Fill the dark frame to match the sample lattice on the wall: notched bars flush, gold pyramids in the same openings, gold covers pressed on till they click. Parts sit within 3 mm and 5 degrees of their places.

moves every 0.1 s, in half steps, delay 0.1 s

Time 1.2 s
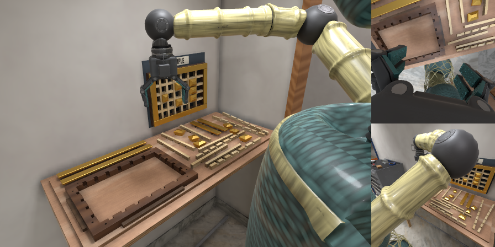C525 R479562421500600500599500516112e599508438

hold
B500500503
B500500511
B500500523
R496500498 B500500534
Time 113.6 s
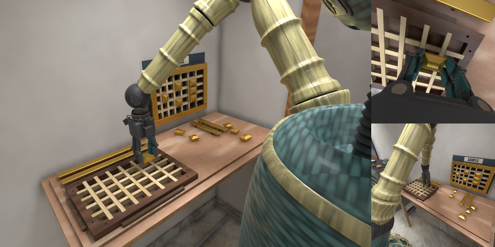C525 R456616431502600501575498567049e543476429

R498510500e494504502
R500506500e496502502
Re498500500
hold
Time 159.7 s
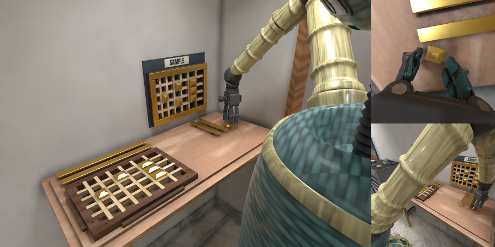C525 R555620522501600500473500596056e603483446

hold
hold
R500508498
R500516498
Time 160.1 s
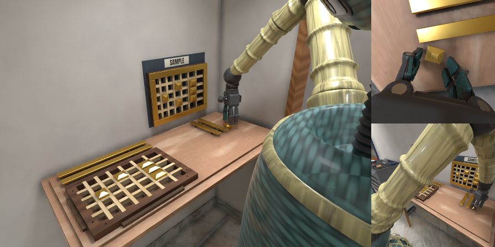C525 R554620522501600500473500596056e602483446

R500520500
R500518500
R500514498
R500508498
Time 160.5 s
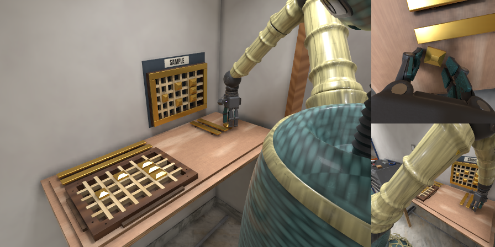C525 R555625522501600500473500596056e601485448

hold
hold
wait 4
R498498498
hold
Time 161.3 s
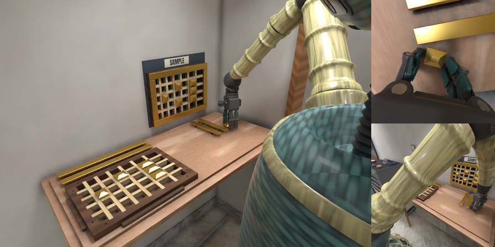C525 R555626522501600500473500596056e601485449

hold
R500498500
R500498500500498500460
R500498498500498500460
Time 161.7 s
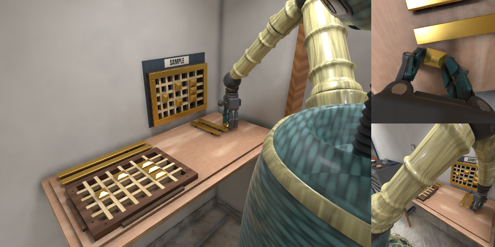C525 R554626522501600500473500596056e601485449

R500498498500500500460
R500498498500500500460
hold
R500488500
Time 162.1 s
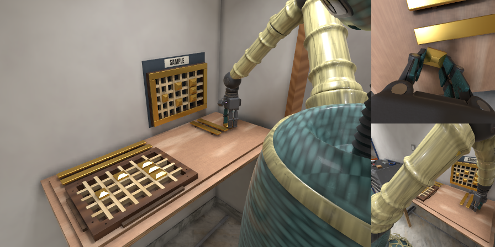C525 R555625522501600500472500596041e601485448

R498474500
R498458498
R494448492500502500500
R478444470500508500500
